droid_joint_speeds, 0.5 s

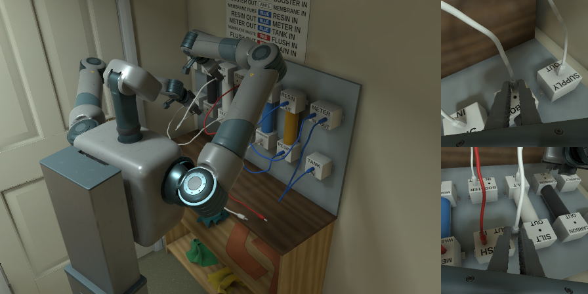R joints 124 0 -96 89 -101 78 -64, 668 153 472, 70 10 -70, 25 89 37, 14. L joints 110 51 -121 107 -129 56 -131, 759 355 222, 69 10 -72, 25 90 37, 14. Torso joints 709. Base. Camera -527 -753 1042, 68 52 -52, 59 -80 -2

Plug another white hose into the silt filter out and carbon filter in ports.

[0.00, 0.00, 0.00, -0.01, 0.00, -0.01, -0.01, 1.00, 0.00, -0.02, 0.00, -0.02, 0.02, 0.00, -0.02, 1.00, 0.000, 0.000, 0.000, 0.000]
